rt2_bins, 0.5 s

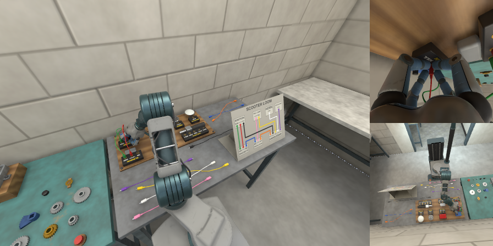R 680 169 902, 38 48 -79, -22 88 42, 19, tips 0 -16 152, 15 0 151, 0 22 157, -22 0 157. Base. Head -28 42. Camera 12 124 1554, 66 -34 -67, -46 -89 0

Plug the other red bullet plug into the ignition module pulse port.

0 128 128 130 128 128 128 234 128 139 124 113 128 122 128 113 121 143 128 121 128 128 128 128 128
